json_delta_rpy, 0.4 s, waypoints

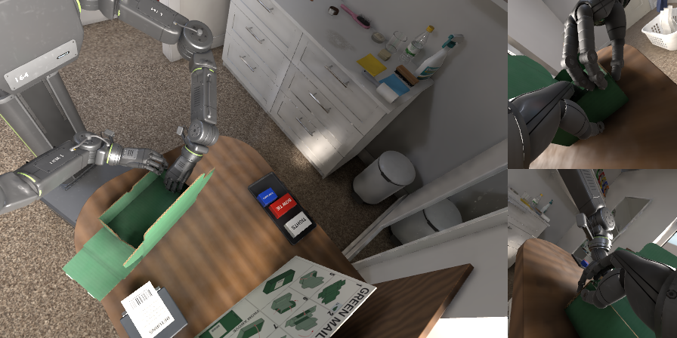R 453 34 64, 51 33 -79, 66 44 61, 23, tips 13 24 103, 18 56 105, 3 64 105, -11 53 102, -24 55 92. L 513 35 22, 0 -12 -99, 1 99 -12, 22, tips 13 -22 104, 18 -57 105, 3 -57 105, -11 -57 102, -23 -59 91. Base. Camera 797 -266 888, -11 51 -86, 82 54 22

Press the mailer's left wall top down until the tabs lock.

{"right": {"position": {"x": -1.1, "y": -1.6, "z": -0.2}, "rotation": {"roll": -0.3, "pitch": 1.1, "yaw": -0.5}, "grip": 0.41, "thumb": {"thumb_x": -1.1, "thumb_y": -9.3, "thumb_z": 1.1}, "index": {"index_x": 0.0, "index_y": 7.1, "index_z": 1.0}, "middle": {"middle_x": -0.1, "middle_y": -1.5, "middle_z": 0.4}, "ring": {"ring_x": 0.0, "ring_y": 9.3, "ring_z": 0.0}, "little": {"little_x": 0.0, "little_y": 9.3, "little_z": 0.0}}, "left": {"position": {"x": 6.9, "y": -2.5, "z": -1.2}, "rotation": {"roll": 0.0, "pitch": 0.1, "yaw": -0.5}, "grip": 0.12, "thumb": {"thumb_x": 0.0, "thumb_y": -4.9, "thumb_z": 0.0}, "index": {"index_x": 0.0, "index_y": 7.0, "index_z": 0.0}, "middle": {"middle_x": 0.0, "middle_y": 7.5, "middle_z": 0.0}, "ring": {"ring_x": 0.0, "ring_y": 7.6, "ring_z": 0.0}, "little": {"little_x": -0.1, "little_y": 6.6, "little_z": 0.0}}, "base": {"forward": 0.0, "left": -0.1, "turn_left": 0.0}}
